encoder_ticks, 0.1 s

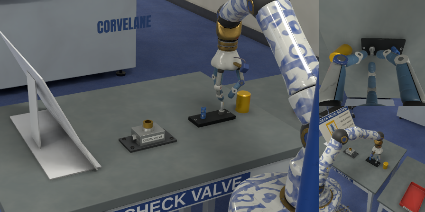R joints 0 42 -20 78 14 63 -82, 593 -123 85, -1 -1 -100, 49 87 -1, 24, tips 0 -20 147, 17 10 147, -17 10 147. Torso joints 503. Base. Camera -631 808 738, 79 -45 -42, -49 -87 3
2049,2523,1818,2934,2209,2765,1110,24,0,-20,147,17,10,147,-17,10,147,503,0,0,2048

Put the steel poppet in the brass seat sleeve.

2050,2528,1819,2931,2209,2763,1111,25,0,-20,147,18,10,147,-18,10,147,503,0,0,2048
